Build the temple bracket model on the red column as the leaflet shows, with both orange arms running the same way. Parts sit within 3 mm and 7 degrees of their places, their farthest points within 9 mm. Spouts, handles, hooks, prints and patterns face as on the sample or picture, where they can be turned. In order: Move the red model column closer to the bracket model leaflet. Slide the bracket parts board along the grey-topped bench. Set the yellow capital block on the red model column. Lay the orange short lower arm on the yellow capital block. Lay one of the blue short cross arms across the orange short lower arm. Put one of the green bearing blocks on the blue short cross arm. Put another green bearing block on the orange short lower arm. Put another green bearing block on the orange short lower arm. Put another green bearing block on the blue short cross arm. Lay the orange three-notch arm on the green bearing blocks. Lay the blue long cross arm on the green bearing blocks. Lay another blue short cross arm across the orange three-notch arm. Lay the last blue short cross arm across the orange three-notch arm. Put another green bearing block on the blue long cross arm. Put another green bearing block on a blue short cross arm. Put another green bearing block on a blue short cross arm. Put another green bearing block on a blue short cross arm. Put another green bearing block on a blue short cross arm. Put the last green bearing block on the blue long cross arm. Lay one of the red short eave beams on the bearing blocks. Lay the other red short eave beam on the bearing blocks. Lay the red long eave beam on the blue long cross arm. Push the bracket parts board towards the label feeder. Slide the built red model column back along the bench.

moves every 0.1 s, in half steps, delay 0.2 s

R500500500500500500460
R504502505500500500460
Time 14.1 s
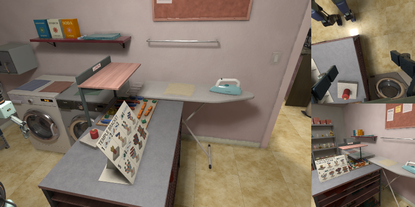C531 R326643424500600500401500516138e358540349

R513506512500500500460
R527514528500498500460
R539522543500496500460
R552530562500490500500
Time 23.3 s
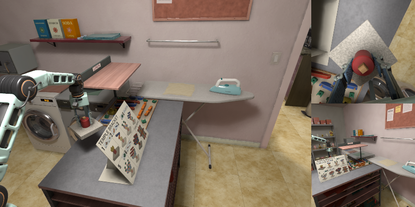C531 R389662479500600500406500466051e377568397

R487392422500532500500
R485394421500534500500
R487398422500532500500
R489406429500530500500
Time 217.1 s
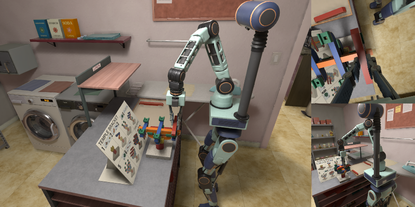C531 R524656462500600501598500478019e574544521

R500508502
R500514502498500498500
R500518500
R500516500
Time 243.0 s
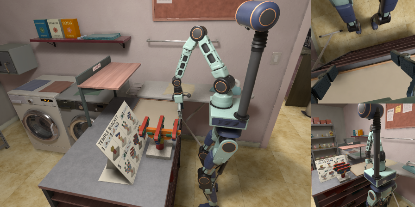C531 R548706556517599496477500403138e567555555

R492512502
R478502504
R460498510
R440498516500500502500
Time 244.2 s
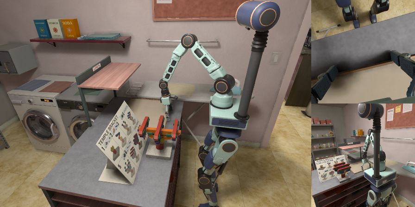C531 R524712563518598496476500403138e555567560

R422500522
R422500520e478534512
R422500520e478534510
R428500520
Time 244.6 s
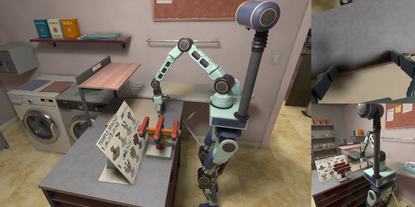C531 R511712567518598496477500403138e549573562

R442498516
R462498510
R476500508
R486500504
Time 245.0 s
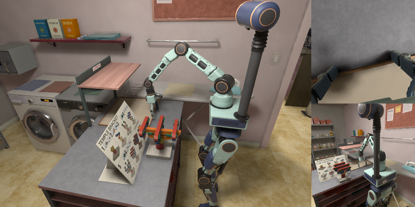C531 R497712570518598496477500403138e545580564

hold
hold
hold
R504492498500500502490
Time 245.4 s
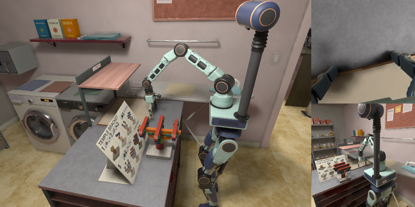C531 R494712571517598496477500403138e544581564

R516482492498502502490
R534468476494510502460
R544460460490520504460
R546462440482534508464
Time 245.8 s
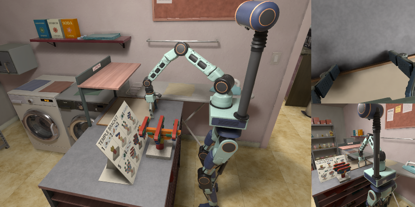C531 R495710571516599496477499403128e546579564

R540468428472548510500
R536474424466554508500
R530480422462554504500
R524484418460552500500
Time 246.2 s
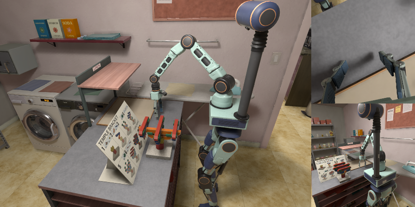C531 R503703560509598483458489410090e557568565

R522486418458552498500
R520488416456550494500
R518490414452548492500e542540572
R514492416452546488500e540556578
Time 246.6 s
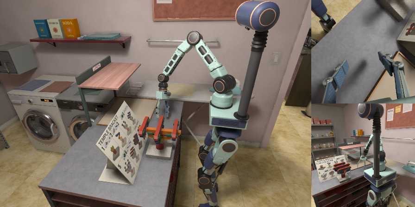C531 R510699541492589455425465444086e568566573

R512494416450544486500e536570580
R508494416448540484500
R504496414446536482500
R500498414446532478500
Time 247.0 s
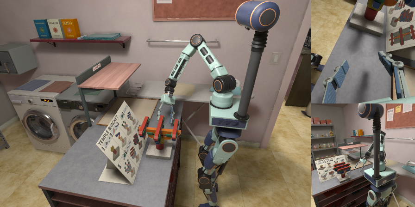C531 R513697523479570432409460487086e576576587

R496500418446530476500
R494502420446526476500
R492502428450520478500
R490504448464514484500
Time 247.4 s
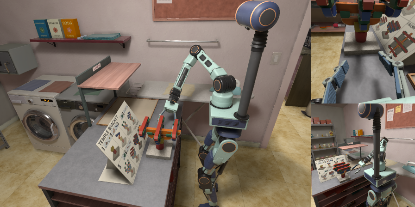C531 R514696506470548417405474520086e579599602

R494504466476508490500
R498502484488504494500
hold
R500500500
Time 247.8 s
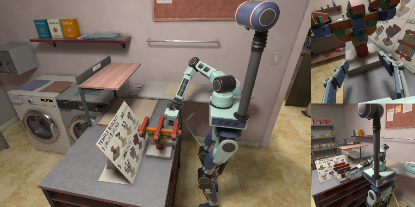C531 R512697492463523410407498538086e580623606

hold
hold
Re482480492
R500500498e458460480
Re448452472
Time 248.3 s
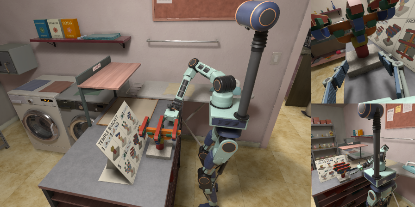C531 R512697491463523410408500538086e579624606

Re444448466
Re438444458
Re438448452
R500500498e436450444
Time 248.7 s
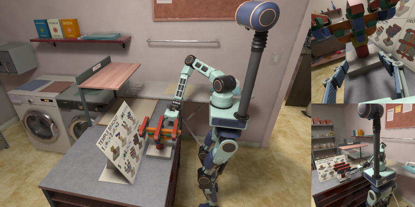C531 R512697491463523410408500538086e569614601

Re436454438
Re444462442
R498500500
hold
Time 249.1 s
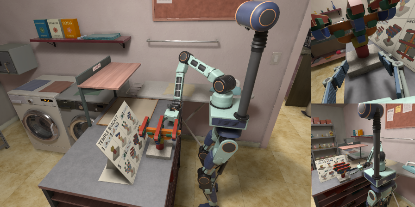C531 R512697491463523410408500538086e556602590

hold
hold
hold
R500502488
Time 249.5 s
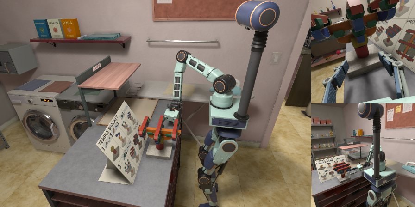C531 R512697492463523410408500538086e552600586

R498506474500504500500
R494508462500512502500
R492508458500518500500e494540508
R492508458498522500500e492548508
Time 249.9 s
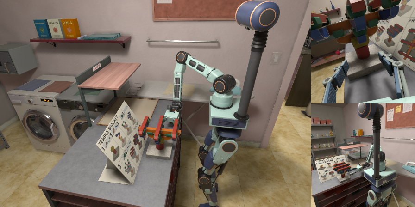C531 R511698488461523411408500540086e551602586

R490508460498522500500e490556504
R486508462498522502500
R484506460496522502500
R480508456496518500500
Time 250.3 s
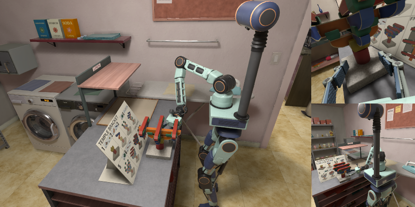C531 R509700479447522418416500554086e550612588

R476508456498514500500
R478506462
R484502472
R490500488
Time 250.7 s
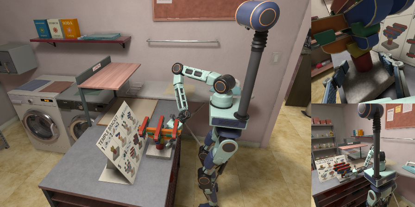C531 R505702469438520424423501564086e544623584

hold
hold
R500500500
R500500500500500500460
R500500500500500500460
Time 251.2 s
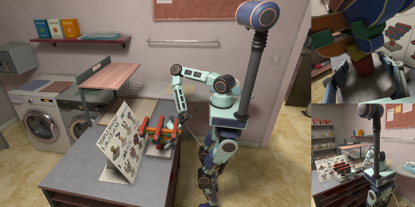C531 R503702467438520424423501564086e541625581

R500500500500500500460
R500500500500500500462
hold
hold
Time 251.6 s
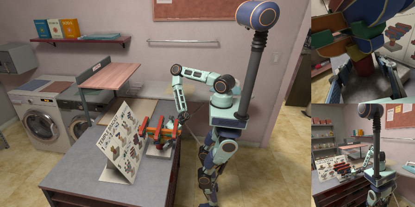C531 R503702467438520424423501564061e541625581

hold
hold
hold
hold
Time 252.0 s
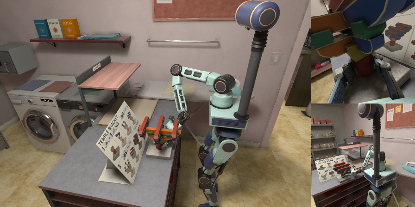C531 R503702466438520424423501564050e541625581

hold
R500498500
R500494500
R500490500
R500484500
R500476500
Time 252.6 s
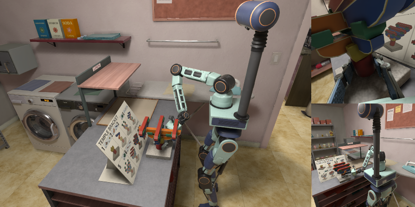C531 R503702466438520424423501563050e541624581

R500472500
R502472500
hold
R502480502
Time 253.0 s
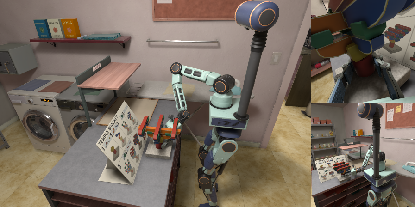C531 R503700467438521425423501564050e541622581

Re508498508
hold
hold
R502488500496500504500
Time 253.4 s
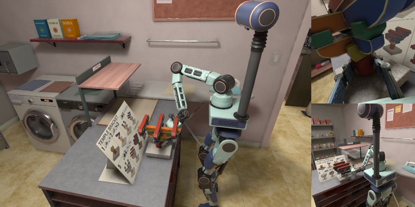C531 R503698467438521425423501564050e542621581

hold
R504486506
R508480516
R514474534
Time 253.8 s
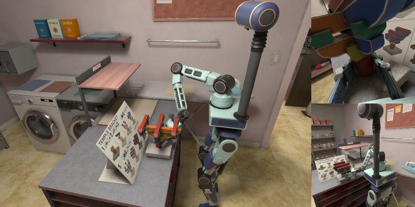C531 R503698467438520424423501564050e542622582

R518468556
R522470570
R524474576
R524480578e564458542
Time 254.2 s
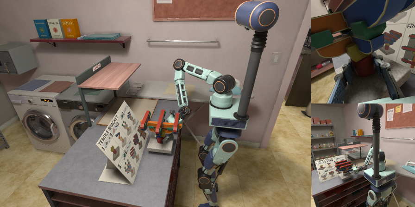C531 R506695476438520424423501564050e547616586

R522484580500502502500e564460536
R522488580500504502500e560462530
R520490580e556464524
R520492580e552466518
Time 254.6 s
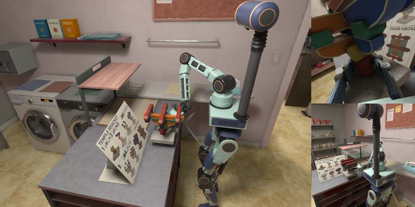C531 R510693490438520424423501564050e560607595

R520492580498504502500e548464514
R520490580e544466512
R520490578498504502500e540468508
R516490582500504502500e536470504
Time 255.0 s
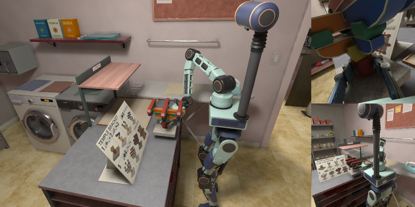C531 R515693509436520426424501565050e571600598

R512492582500506502500e532480504
R498490580e524484502
R482492578498504500500
R464490572498504500500
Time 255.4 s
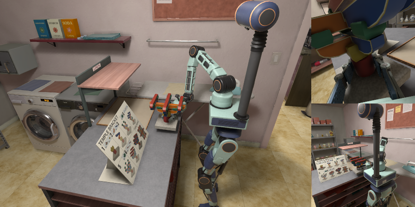C531 R518693527435520427425500567050e579595600

R450490566500506502500
R440488556
R434486550498506504500
R430486544
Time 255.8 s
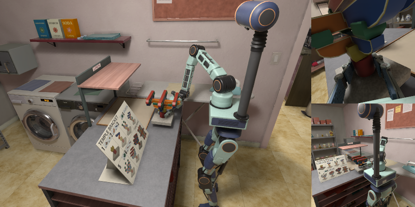C531 R510693541434521428427501568050e579593599

R430486542498504502500
R428486536500504502500
R426486532
R424486530498506504500
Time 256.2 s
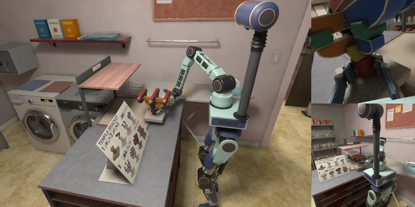C531 R494693551432521429428501569050e573595598

R424486530
R424484528
R422482526500504502500
R422484522500506502500
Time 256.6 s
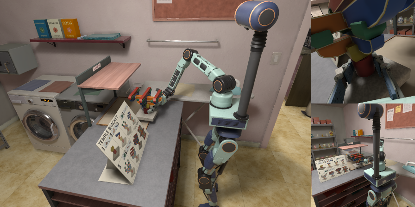C531 R480694556431521431429501571050e567599596

R422484522
R422482520498506504500
R422482516
R420482512
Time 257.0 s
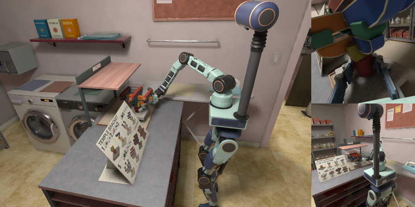C531 R461694562430521432431502572050e559605593

R420482510500504504500
R422482506500506504500
R420478500
R422478488498506504500
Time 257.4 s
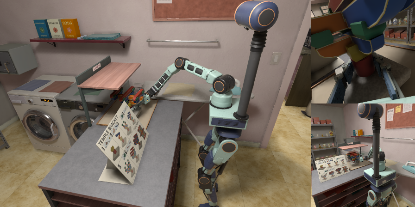C531 R443694564428521434432501574050e550613588

R424480476
R432480464500506504500
R444478450
R456476438498504504500
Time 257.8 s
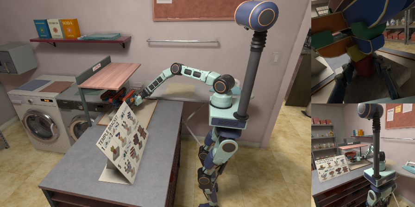C531 R426694559427521435434502575050e542621582

R468476430498504504500
R478478428
R482476424498502504500
R482476422498504504500
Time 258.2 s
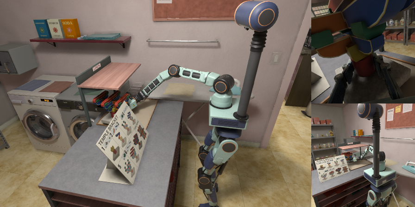C531 R417695545425521438437501577050e537622575

R480478422
R482480424498502504500
R482480424
R482482422498502504500
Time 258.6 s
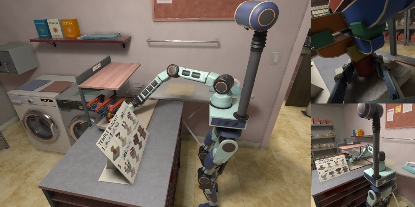C531 R413694528423521440438501579050e534621571

R480482422
R474484428498502504500
R464486434498502504500
R454488446498502504500
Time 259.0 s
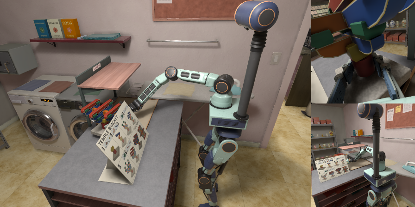C531 R408695511422521441440501580050e530623564

R444490456498502504500
R446490472498504504500
R460486486
R478482498
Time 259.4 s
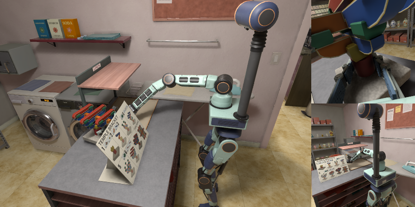C531 R396698499421520442441501580050e524631552

hold
R500476506
hold
hold
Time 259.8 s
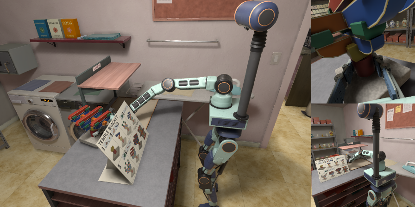C531 R392699498421520443442501581050e522636545

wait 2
R504476500
R504474502
R504472502
hold
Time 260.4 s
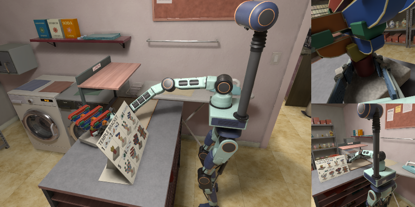C531 R392698498420520443442501581050e522636545

R504478502
hold
hold
R502484500
R502490500
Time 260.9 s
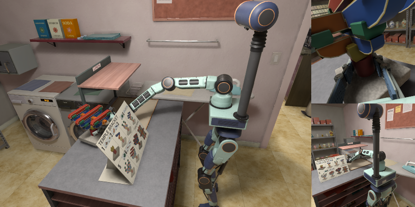C531 R392697498420520443442501581050e522635546

R504494500
R504496500
R504494500
R504492500
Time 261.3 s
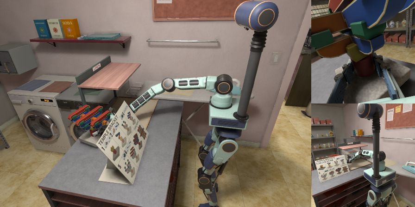C531 R392699498420520443442501581050e522636545

R504488502
R504488502
R504488502
R504488500
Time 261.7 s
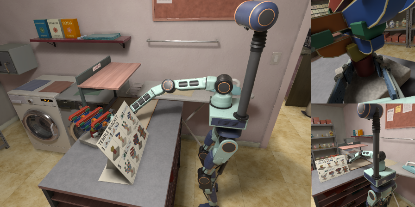C531 R392701498420520443442501581050e522639545

R504486500
R504486500
hold
hold
